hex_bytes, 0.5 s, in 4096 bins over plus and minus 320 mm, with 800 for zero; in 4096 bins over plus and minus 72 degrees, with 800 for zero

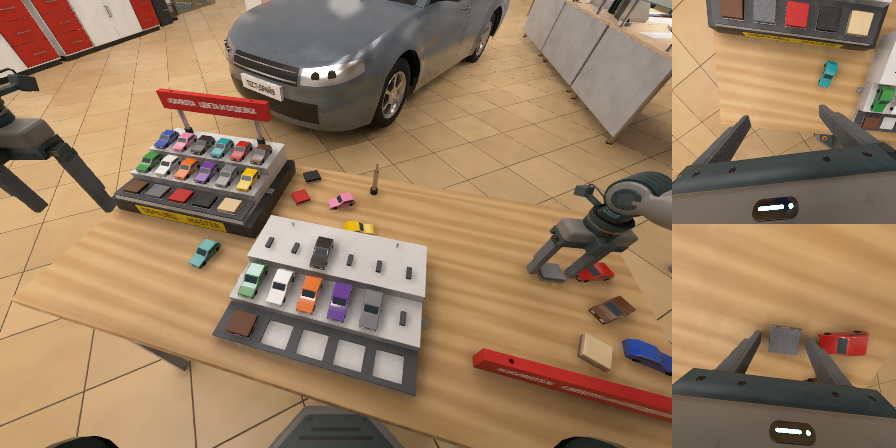R 552 577 359, 0 100 0, 99 0 -13, 84. L -519 358 372, 0 100 0, 100 0 0, 128. Base. Head 0 48. Camera 597, 0 74 67, 100 0 0

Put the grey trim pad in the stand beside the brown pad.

7FE8017FF7FF7FD800A66800800800800800800000800800800800800
